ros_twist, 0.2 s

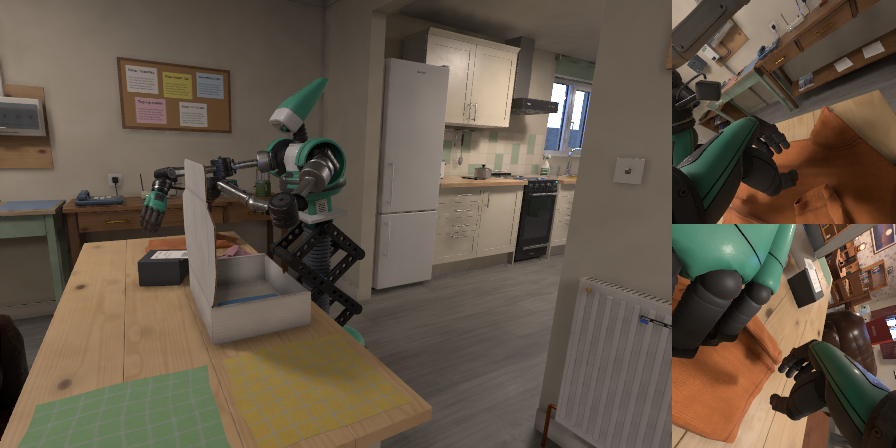R 647 -15 876, 35 -10 -93, 3 100 -9, 33, tips 15 23 124, 21 71 125, 4 71 125, -12 71 122, -28 73 109. L 470 -38 875, 5 -13 -99, -42 90 -14, 34, tips 15 -23 124, 21 -71 126, 4 -72 125, -13 -72 121, -28 -74 109. Base. Camera 679 1510 1205, -46 -86 -21, -88 46 3

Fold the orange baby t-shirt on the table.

right_twist: {linear: {x: 0.000, y: -0.063, z: 0.012}, angular: {x: 0.09, y: 0.05, z: 0.00}}
right_gripper: {position: 0.034}
right_thumb: {thumb_x: 0.000, thumb_y: 0.000, thumb_z: 0.000}
right_index: {index_x: 0.000, index_y: 0.000, index_z: 0.000}
right_middle: {middle_x: 0.000, middle_y: 0.000, middle_z: 0.000}
right_ring: {ring_x: 0.000, ring_y: 0.000, ring_z: 0.000}
right_little: {little_x: 0.000, little_y: 0.000, little_z: 0.000}
left_twist: {linear: {x: 0.000, y: 0.036, z: 0.013}, angular: {x: 0.05, y: -0.04, z: -0.09}}
left_gripper: {position: 0.034}
left_thumb: {thumb_x: 0.000, thumb_y: 0.000, thumb_z: 0.000}
left_index: {index_x: 0.000, index_y: 0.000, index_z: 0.000}
left_middle: {middle_x: 0.000, middle_y: 0.000, middle_z: 0.000}
left_ring: {ring_x: 0.000, ring_y: 0.000, ring_z: 0.000}
left_little: {little_x: 0.000, little_y: 0.000, little_z: 0.000}
cmd_vel: {linear: {x: 0.000, y: 0.000}, angular: {z: 0.00}}
